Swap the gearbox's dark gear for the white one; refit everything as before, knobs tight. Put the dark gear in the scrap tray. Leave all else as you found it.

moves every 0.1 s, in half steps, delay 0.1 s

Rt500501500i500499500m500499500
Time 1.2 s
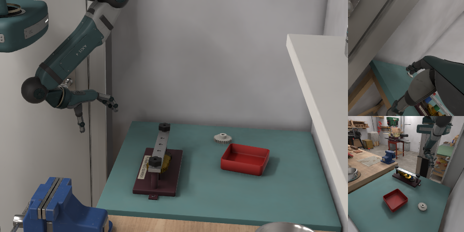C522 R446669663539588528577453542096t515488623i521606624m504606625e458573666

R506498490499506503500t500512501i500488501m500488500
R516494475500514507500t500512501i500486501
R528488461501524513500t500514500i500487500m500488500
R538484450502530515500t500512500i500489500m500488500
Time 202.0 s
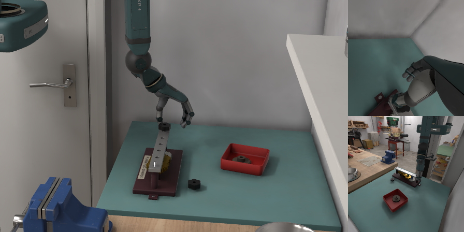C522 R505668657500600500597500525051t524510625i522576625m504576625e466528643

R522500483500504500500t491510499
R517500477500504500500t490510499
R505500472500504500500t487504500
R491502473500504500500t486498500
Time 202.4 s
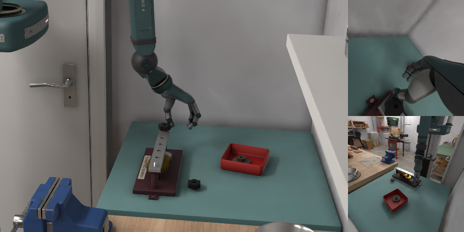C522 R509668653500600500598500521035t522527623i522576625m504576625e467529640

R483502478t487493500
R476502486500502500500t491490500
R473502493t496487501
R471504498500498500500t501487502
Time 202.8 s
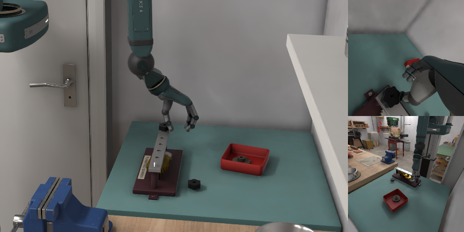C522 R506668649500600500598500518035t507526622i522576625m504576625e467528638

R472502507t505488502
R477502516500496500500t508491501
R485502522500494500500t511495501
R496502525500494500500t512499501
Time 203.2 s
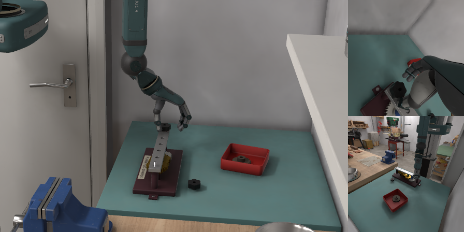C522 R501669651500600500598500521051t507511624i522576625m504576625e467528639

R505500525500494500500t511504501
R513498523t508507501
R519498517500498500500t505510500
R524500509t502511500
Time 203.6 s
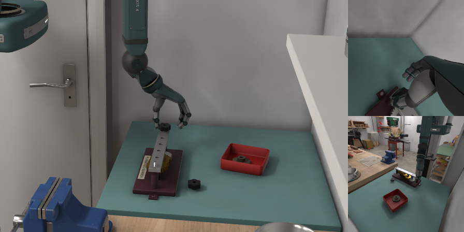C522 R502669656500600500597500525053t519508625i522576625m504576625e466528642

R527500503t499512499
R528500493502504499500t496512499
R523500484t493510499
R515500478500504500500t491507500
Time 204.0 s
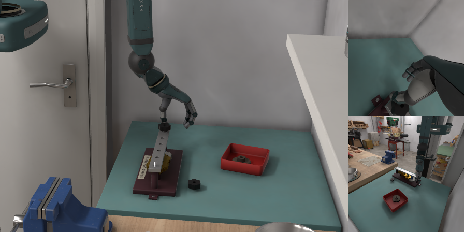C522 R507669656500600501597500523043t526518624i522576625m504576625e467529642

R506500474497502499500t489502500
R494502478490492499500t487497500
R484504484484480500500t485492501
R475506484479472500500t488488501
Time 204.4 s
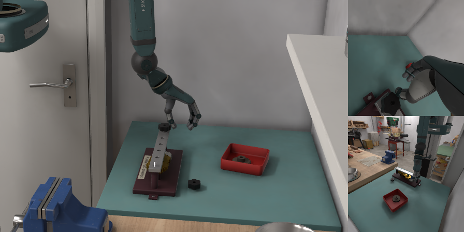C522 R509668651501600497597500525031t517531622i522576625m504576625e467529639

R466506485478470499500t492484502
R458504494478468499500t498484501
R455502503480468498500t502489501
R467502510483472498500t506499500
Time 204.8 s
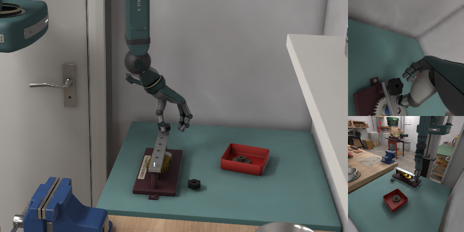C522 R502669649504598482589505546047t508515624i522576625m504576625e467528640

R479500512488478500500t507503500
R486496512489480502500t505504500
R488496511491482501500
R493498508495488499500t501502500
